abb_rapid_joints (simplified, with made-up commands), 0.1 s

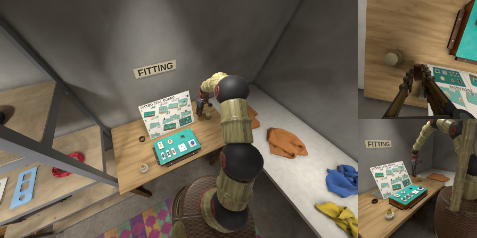R joints 4 31 27 74 0 47 -39, 697 -46 111, 1 0 -100, -57 82 0, 19. Torso joints 268. Base. Camera 49 185 915, 59 -5 -80, -8 -100 0
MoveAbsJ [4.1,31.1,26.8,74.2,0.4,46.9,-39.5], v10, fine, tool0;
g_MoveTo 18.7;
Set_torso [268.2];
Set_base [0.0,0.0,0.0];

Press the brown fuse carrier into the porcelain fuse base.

MoveAbsJ [1.3,25.8,29.4,80.5,0.4,43.9,-34.7], v300, fine, tool0;
g_MoveTo 8.7;
Set_base [0.1,0.0,0.0];
